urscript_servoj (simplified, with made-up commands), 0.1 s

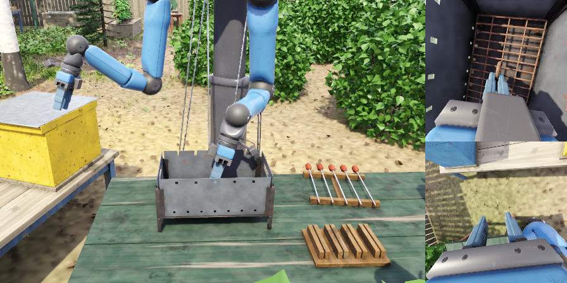R joints 25 2 127 0 -106 -140, 448 -387 278, 35 -16 -92, -86 -45 -25, 40. L joints 11 -19 116 14 -78 -70, 392 221 115, 36 -17 -92, -81 -53 -22, 8. Torso joints 769. Base. Camera 1262 728 687, -79 -46 -40, -51 86 1
right: servoj([0.4359, 0.0358, 2.2179, -0.0004, -1.8533, -2.4460])
right: rq_move(146)
left: servoj([0.1841, -0.3374, 2.0270, 0.2419, -1.3544, -1.2258])
left: rq_move(235)
set_torso([0.769])
set_base([0.000, 0.000, 0.0000])

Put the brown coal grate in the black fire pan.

left: rq_move(175)
set_base([0.000, 0.000, -0.0002])
